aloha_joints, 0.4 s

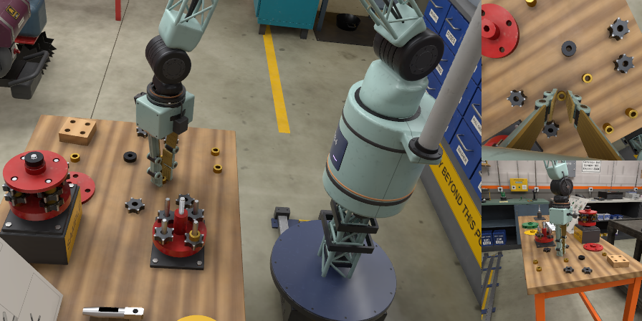R joints -21 43 117 0 20 61, 665 238 26, 0 0 -100, -64 -77 0, 25. Torso joints 164. Camera 615 1255 924, -11 -77 -63, -99 4 13
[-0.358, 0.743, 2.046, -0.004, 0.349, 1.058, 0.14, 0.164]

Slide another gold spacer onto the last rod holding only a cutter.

[-0.359, 0.743, 2.046, -0.005, 0.349, 1.059, 0.00, 0.164]
